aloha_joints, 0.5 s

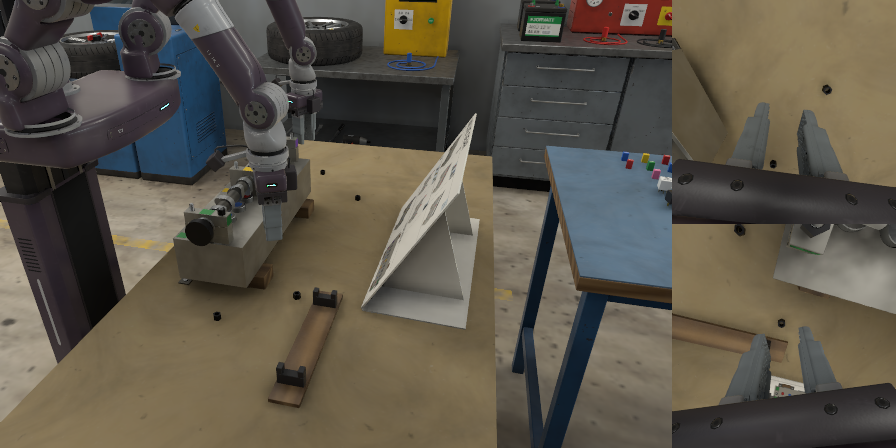R joints 1 37 27 80 0 35 -28, 499 -198 155, 0 0 -100, -44 90 0, 30. L joints 21 28 36 94 -1 22 -48, 402 322 133, -1 0 -100, 46 89 0, 30. Torso joints 795. Base. Camera 807 -970 627, -21 85 -49, 97 24 0
[0.370, 0.494, 0.624, 1.641, -0.009, 0.388, -0.843, 0.32, 0.024, 0.649, 0.478, 1.404, 0.008, 0.611, -0.483, 0.32, 0.795, 0.000, 0.000, 0.000]

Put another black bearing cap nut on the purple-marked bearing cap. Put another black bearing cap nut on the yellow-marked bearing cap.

[0.453, 0.709, 0.590, 1.435, -0.019, 0.407, -0.227, 0.32, 0.010, 0.808, 0.472, 1.279, 0.006, 0.579, -1.478, 0.32, 0.795, 0.000, 0.000, 0.000]
